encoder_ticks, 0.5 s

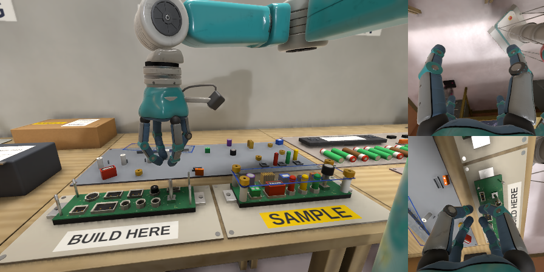R joints 78 65 -73 121 90 -83 -10, 396 -230 928, 3 0 -100, 14 99 0, 19, tips 0 -16 123, 16 0 123, 0 16 123, -16 0 124. L joints 89 103 -54 119 -59 108 -46, 311 399 1148, 0 0 -100, 0 -100 0, 126, tips 0 73 123, 73 0 123, 0 -73 123, -73 0 123. Torso joints 421. Base. Head -46 17. Camera 142 -67 1059, 67 -69 -29, -72 -70 0
2940,2791,1213,3425,3067,1098,1934,19,0,-16,123,16,0,123,0,16,123,-16,0,124,3057,3217,1437,3401,1382,3271,1522,126,0,73,123,73,0,123,0,-73,123,-73,0,123,421,0,0,2048,1527,2241

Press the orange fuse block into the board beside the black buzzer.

2891,2935,1201,3418,3083,1144,1756,23,0,-19,123,19,0,123,0,18,123,-19,0,124,3057,3217,1436,3400,1381,3271,1521,126,0,73,123,73,0,123,0,-73,123,-73,0,123,421,0,0,2048,1528,2241
